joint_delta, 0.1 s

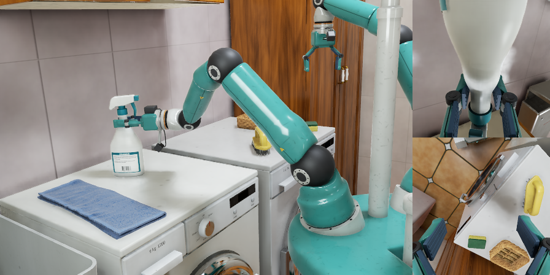R joints -33 35 44 -18 111 40, 475 -59 299, 0 0 -100, 21 98 0, 96. L joints 28 23 105 39 -64 -40, 519 642 183, 41 91 -3, -91 41 0, 31. Torso joints 449. Camera -825 674 469, 94 -22 -26, -24 -97 -5

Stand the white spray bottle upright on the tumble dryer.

R500500500500500500500 L501501493502505495469
